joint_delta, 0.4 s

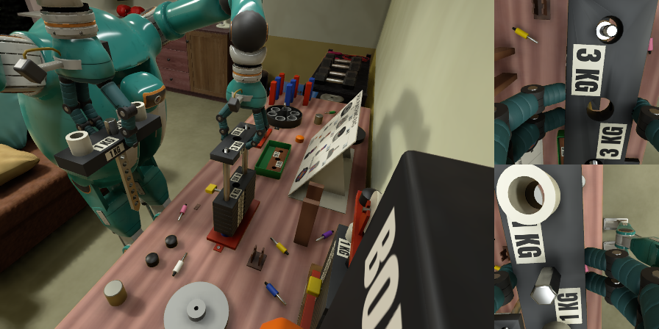R joints 106 95 -65 124 120 -101 -123, 319 -295 395, 0 -2 -100, -100 0 0, 50, tips 0 -55 145, 12 12 145, -12 12 145. L joints 119 25 -92 71 -64 80 -114, 480 -62 293, 1 -2 -100, -100 1 -1, 49, tips 0 52 146, 12 -14 145, -12 -14 145. Torso joints 480. Base. Camera 675 -569 623, -28 75 -60, 93 37 4

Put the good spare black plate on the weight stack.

R504500503500501498503485t500533497i500478488m500478488 L483497494509490484506485t500468497i500519491m500524488 B500500500
